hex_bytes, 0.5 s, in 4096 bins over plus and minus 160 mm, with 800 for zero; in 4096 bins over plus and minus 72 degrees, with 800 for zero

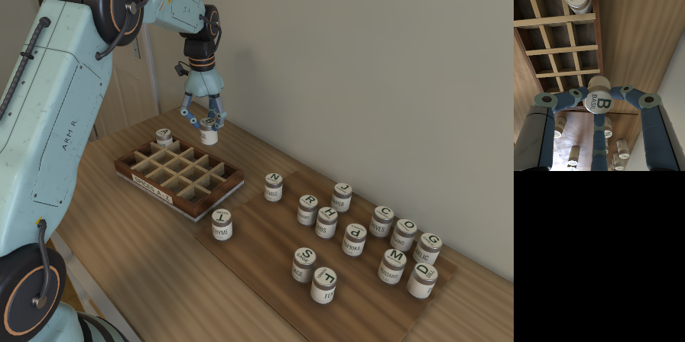R -119 517 857, 1 100 0, 95 -1 31, 38, tips 0 -27 146, 23 13 146, -24 14 146. Base. Camera 678, 1 62 79, 100 -1 0

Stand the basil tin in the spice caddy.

ACE4CC8588058056A7D69800800800800800800800800800800800800
